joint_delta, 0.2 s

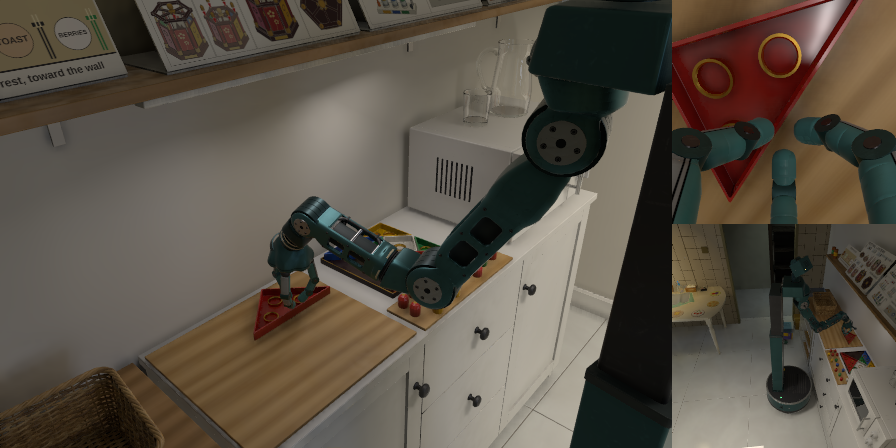R joints -24 25 87 -11 -71 -165, 554 186 862, 4 0 -100, -99 -15 -4, 18, tips 0 -17 152, 15 9 152, -15 8 153. Torso joints 683. Base. Camera -306 685 1568, 71 -52 -47, -60 -80 -4

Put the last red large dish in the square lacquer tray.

R501493478499528506501t500500500i500500500m500500500
